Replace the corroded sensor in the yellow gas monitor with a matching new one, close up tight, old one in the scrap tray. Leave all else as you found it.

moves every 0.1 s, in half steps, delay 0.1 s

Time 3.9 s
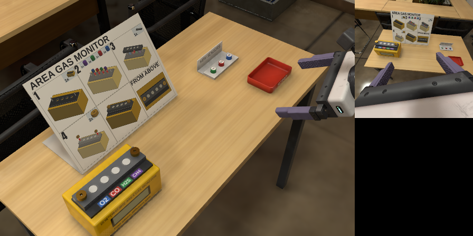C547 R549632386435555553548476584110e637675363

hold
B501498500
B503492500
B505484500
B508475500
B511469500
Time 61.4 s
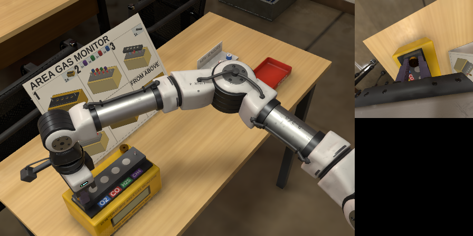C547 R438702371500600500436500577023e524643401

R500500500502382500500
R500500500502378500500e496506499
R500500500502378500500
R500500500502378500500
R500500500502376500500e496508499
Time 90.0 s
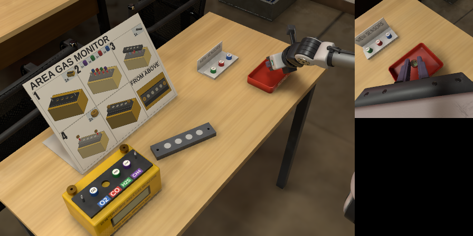C547 R573720510475572565593500536018e646656406

R498510500
R498524500
R500536502
R500540502
R500534500
R500524498500500500515
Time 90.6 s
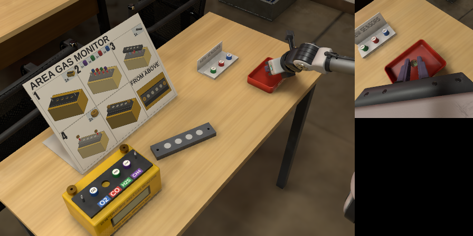C547 R572725510475572565593500536018e645660406

R502512500
R502506500
hold
hold
hold
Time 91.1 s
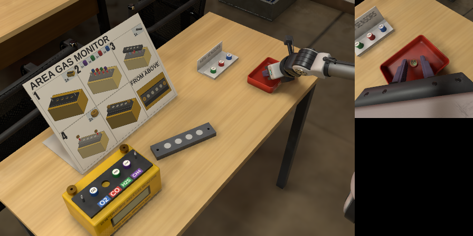C547 R572730510475572565593500536033e645662406

R500498500
hold
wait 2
R500482500
R493464503
R461460514500504500500
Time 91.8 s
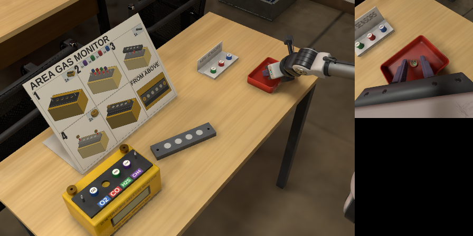C547 R572728510475572565593500536033e645662406

R423472529500506500500
R390486542500506500500
R380496546500508500500e397510565
R380502546500508500500e390510560
R388502542502508500500e391510550
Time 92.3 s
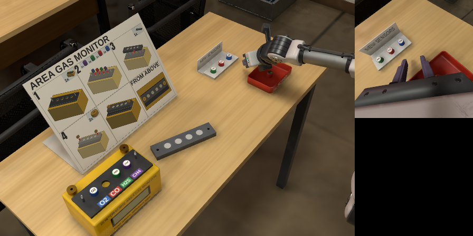C547 R552722518478572566595500532033e629660417

R414502531502506500500
R444500520502504500500
R476498511
R491500503
hold
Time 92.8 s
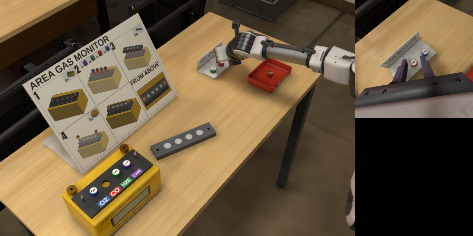C547 R533723524481571567596500528033e610662425

hold
R497508504
R495516507
R493522509
R493524507e483508504
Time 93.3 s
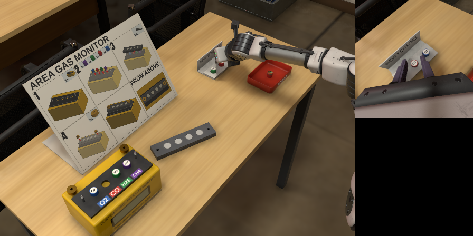C547 R533724525481571568596500527033e609664425

R495522503
R500518500
R500516498
hold
hold
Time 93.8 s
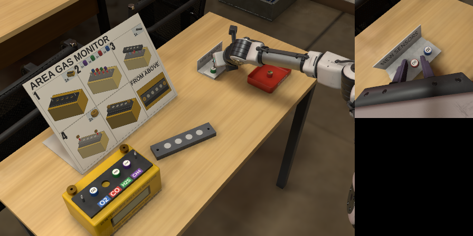C547 R532729526481571568596500528033e607666426

R500498500500500502479
hold
hold
hold
hold
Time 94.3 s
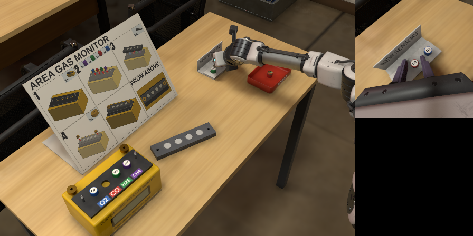C547 R531729526480571568596501527028e607666426

hold
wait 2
R500488500500500500490
R499472496
R487452476498498500500
R473442449498496500500
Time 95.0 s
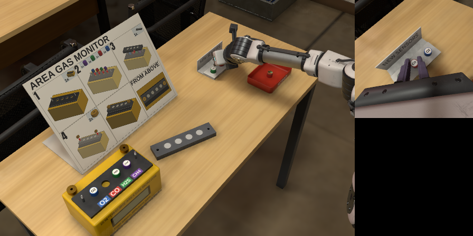C547 R531728526480571568596501527019e607665426

R457440423498492498500
R448442405498488498500e521452493
R445444399498488500500e517452493
R443446394498488500500e513456492
R446450393498488500500e509462493
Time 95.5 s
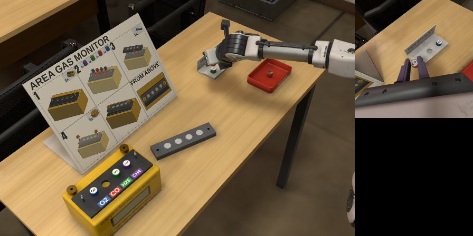C547 R521711506476572565594500534018e613654424

R448456387496488499500e503462494
R451464383496488499500
R456470380498488500500
R460478379498488500500
R464486375498488500500
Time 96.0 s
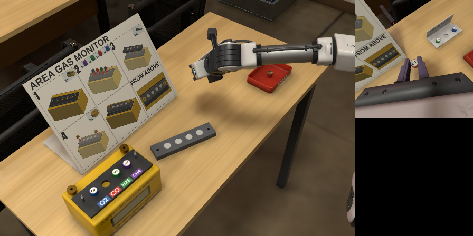C547 R509700476470573562590500544018e615645422

R467492372498486500500e492482499
R469498372498486500500e484482502
R467500374500488500500
R460502375500488500500
R452502375500488500500
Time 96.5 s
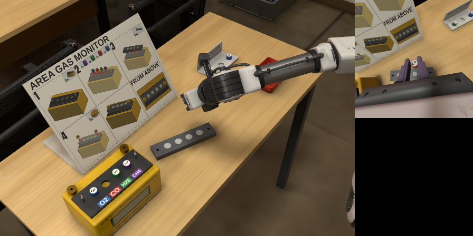C547 R501698444463573558584500554018e612641423

R445500380498488500500
R437500385500488500500
R428500390500488500500e389492509
R419500395500488500500e380494504
R414500400500488502500e377498495
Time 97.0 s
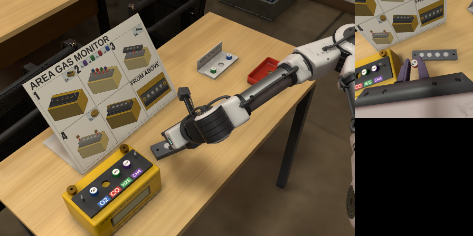C547 R487698413457573554578500563018e590640426

R410500403500488502500
R409500407502488502500
R413500410502488502500
R422500417500490502500
R441498438500492500500
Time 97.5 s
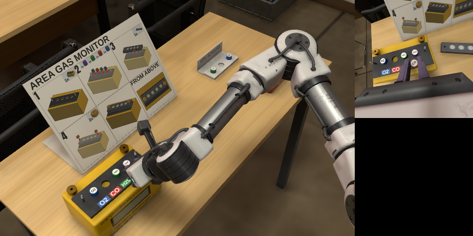C547 R464698388451572550571500570018e557641421

R461498462500494500500
R482498483
R495500495
hold
hold
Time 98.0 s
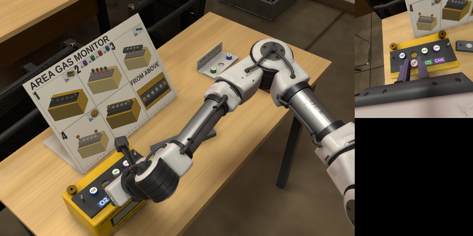C547 R455698379449572547568500573018e546642417

R491502507
R481504517e498496498
R472506526
R469508530
R474514524
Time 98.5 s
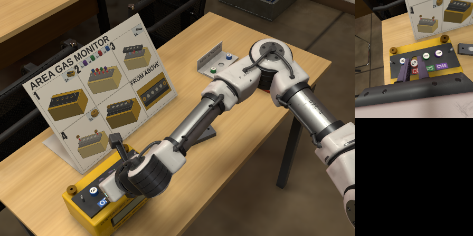C547 R451699382449572547568500573018e546642417

R484516514
R493516505
R500514502
R502514502
R500512500
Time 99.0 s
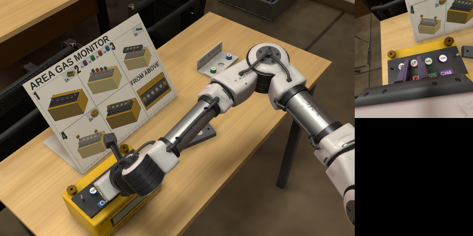C547 R448703385449572547568500573018e545644417

R500510500
R500510500502500500500
hold
hold
hold
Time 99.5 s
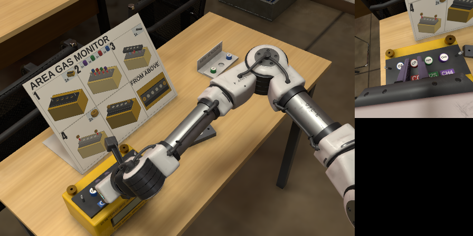C547 R448705385448571548568500573018e544646417

R500502500500500500514
R500500500500500500505
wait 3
R500500500
R500498500
R500488500
R502474500496500501500
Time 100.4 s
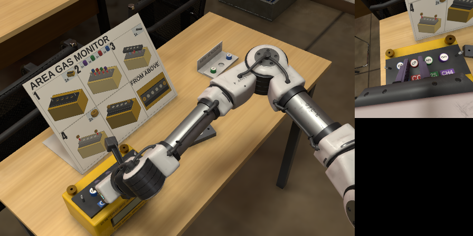C547 R448704385448571548568500573023e544646417

R507460505477506507500
R514452512451512515540
R525460520422520520500e600554546
R533472525401528523500e617588544
R536478530392538520500e611612531
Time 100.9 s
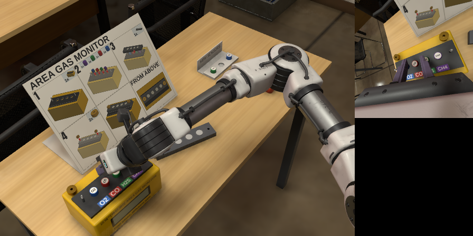C547 R452695388444580522574535558039e557650423

R537482534391546514500e595614514
R541486539396556504500e577596502
R542494541404564493500e563578495
R544498543409572484500e554556494
R544502545412576479500e550540493
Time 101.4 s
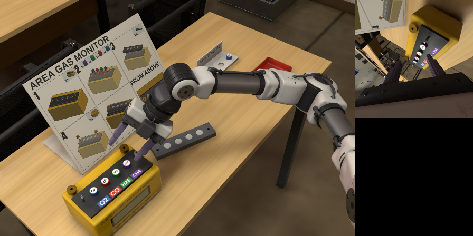C547 R462691397439576477578554469063e580675427

R543506547415578473500e548530493
R543508547418580469500e546520493
R543512547422582468500e548514493
R543512549424584466500e543506494
R543514549425584464500e541504494
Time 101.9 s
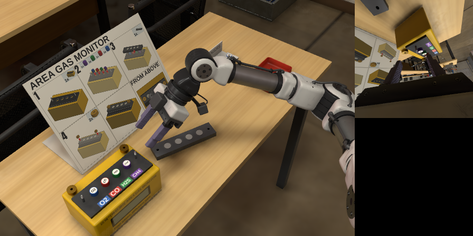C547 R473693409438572468533488407063e593682425

R541518549425584462500e539500494
R542522545425584462500e537500494
R540524544427584465500e535500493
R538528544427584465500e538502492
R536532540425584464500e534502491
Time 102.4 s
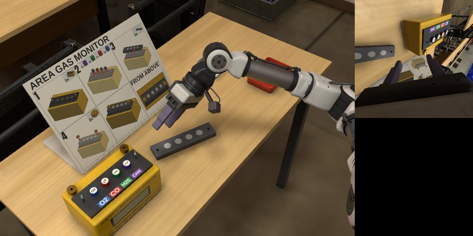C547 R483697420438572468461436434063e604683423

R533540537425586464500e532502491
R531544535425586464500e528502492
R528552531427584465500e524504491
R524560528427584463500e520508491
R520566525427584465500e520508491
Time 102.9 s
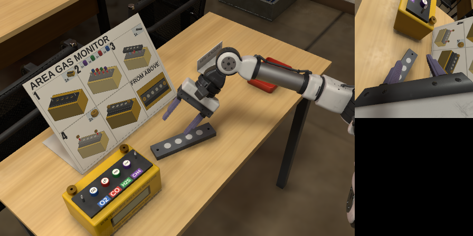C547 R492709431438572468422449537063e612684421

R519566523428582467500
R516552517443564473500
R510536512461544480500
R505518507481524489500
R502506502494508497500
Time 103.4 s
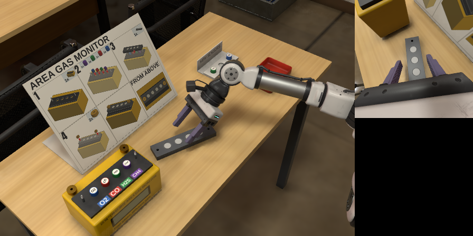C547 R495722435438572468453499588063e615686419

hold
hold
R500510498
R500520498
R500528500
